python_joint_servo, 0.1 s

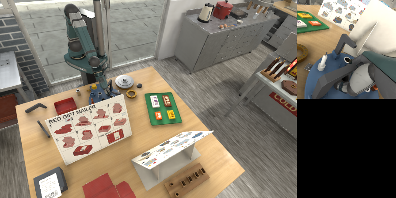R joints -60 14 119 8 22, 297 473 66, -16 17 -97, 73 69 0, 19, tips 15 29 125, 24 63 126, 7 63 126. Torso joints 475. Base. Camera 980 984 1007, -63 -17 -76, -41 90 13
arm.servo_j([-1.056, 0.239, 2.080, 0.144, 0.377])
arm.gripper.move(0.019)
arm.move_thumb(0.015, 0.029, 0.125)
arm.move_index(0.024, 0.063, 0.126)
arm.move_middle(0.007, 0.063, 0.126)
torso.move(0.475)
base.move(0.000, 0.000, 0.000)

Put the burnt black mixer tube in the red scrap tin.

arm.gripper.move(0.004)
arm.move_thumb(0.016, 0.041, 0.121)
arm.move_index(0.023, 0.055, 0.124)
arm.move_middle(0.006, 0.058, 0.124)
